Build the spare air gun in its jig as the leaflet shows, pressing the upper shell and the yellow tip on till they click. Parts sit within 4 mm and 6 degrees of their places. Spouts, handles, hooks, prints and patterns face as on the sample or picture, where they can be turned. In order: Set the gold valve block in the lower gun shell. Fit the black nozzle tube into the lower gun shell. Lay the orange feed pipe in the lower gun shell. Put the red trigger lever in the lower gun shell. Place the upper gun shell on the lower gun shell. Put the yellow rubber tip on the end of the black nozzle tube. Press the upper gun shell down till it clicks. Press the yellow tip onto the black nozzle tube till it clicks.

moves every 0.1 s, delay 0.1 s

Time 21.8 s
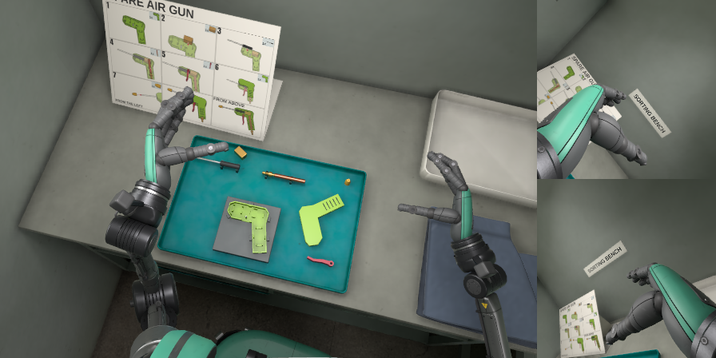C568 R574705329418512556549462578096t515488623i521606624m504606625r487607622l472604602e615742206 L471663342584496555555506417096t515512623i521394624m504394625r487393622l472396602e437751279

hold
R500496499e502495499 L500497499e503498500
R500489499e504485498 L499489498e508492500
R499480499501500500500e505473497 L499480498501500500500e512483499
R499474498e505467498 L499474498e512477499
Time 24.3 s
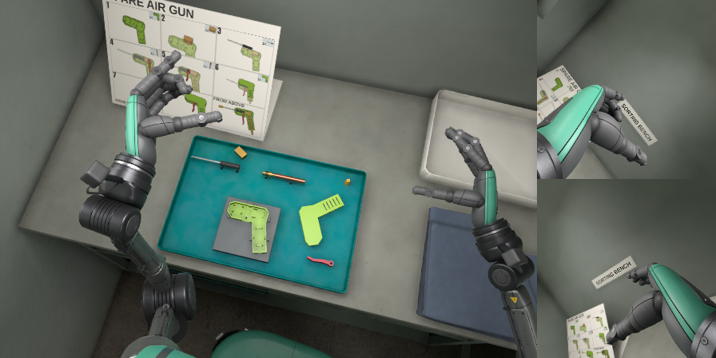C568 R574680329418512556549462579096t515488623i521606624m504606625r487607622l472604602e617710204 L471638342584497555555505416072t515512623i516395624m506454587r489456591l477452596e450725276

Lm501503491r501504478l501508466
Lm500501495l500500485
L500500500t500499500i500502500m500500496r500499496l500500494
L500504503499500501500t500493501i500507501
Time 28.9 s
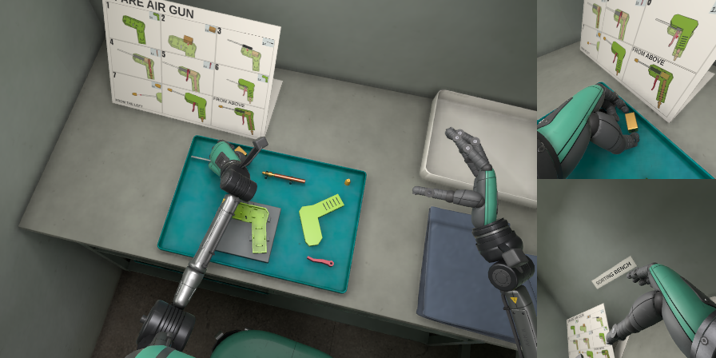C568 R574680329418512556549462578096t515488623i521606624m504606625r487607622l472604602e617710204 L479765374531587539579500438025t515481624i515425625m506457574r490460566l479461560e447734262

hold
Lt500496500i500505500
Lt500495500
Li500505500
Lt500496500i500506500
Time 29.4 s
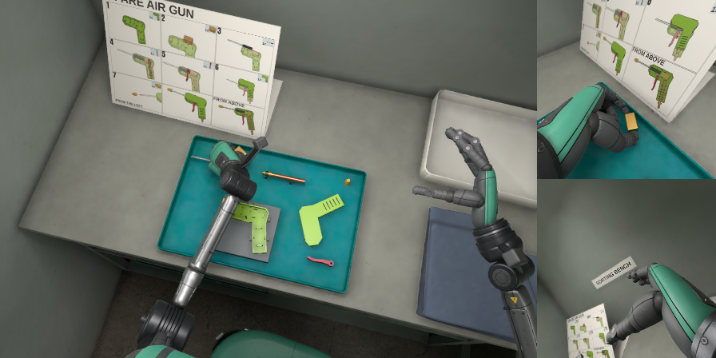C568 R574680329418512556549462578096t515488623i521606624m504606625r487607622l472604602e617710204 L479765374531587539579500438019t515477624i515430626m506457574r490460566l479461560e448734262

Lt500497500i500506500
Lt500500501i500501500
Lt501494499i501506498m500500499
Lt501486497i502513496m500500497r500500497l500500498
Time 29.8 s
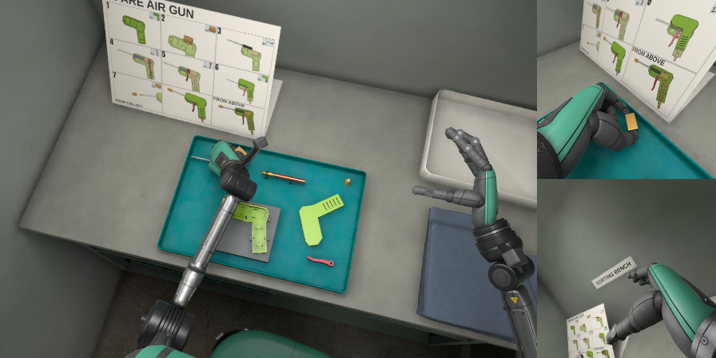C568 R574680329418512556549462578096t515488623i521606624m504606625r487607622l472604602e617710204 L479765374531587539579500438017t515476625i515432625m506456574r490460566l479461559e447734262

Lt502480494i503520494l501500497
Lm500500497
Lt501480494i502520494m500500497r500500497l501499497
Lm500500497
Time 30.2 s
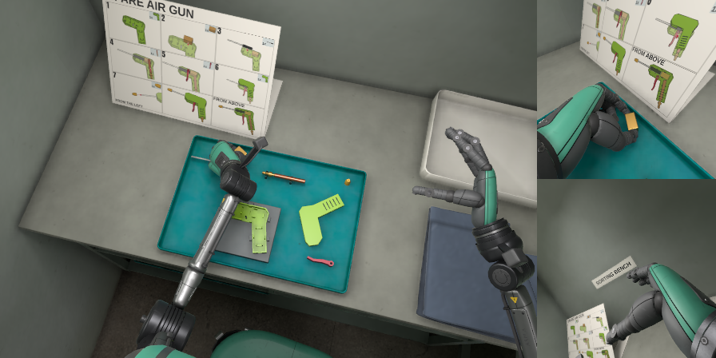C568 R574680329418512556549462579096t515488623i521606624m504606625r487607622l472604602e617710204 L479765374531587539579500438015t515474624i515433625m506456570r491460562l479461556e448734262

Lm500500497r499500497l500500498
Lm500500497r499500497l500500498
hold
L500497500m500500497r500499497l500499498
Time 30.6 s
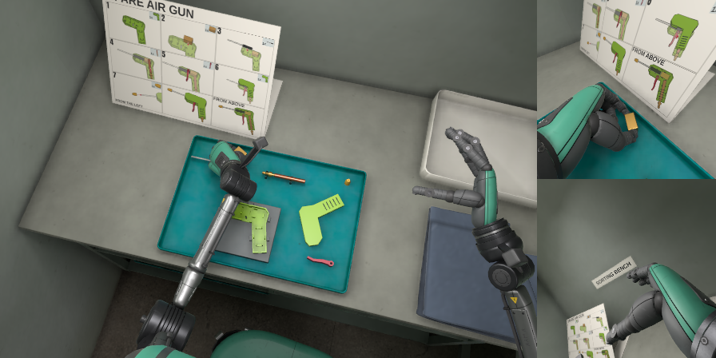C568 R574680329418512556549462579096t515488623i521606624m504606625r487607622l472604602e617710204 L479765374531587539579500438015t515474624i515433625m506456567r490460559l479460554e448734262

L500492500
L501483497500498500500m500500497r500499498l500499498
L502474491500494500500
L505471481500490500500e504501497
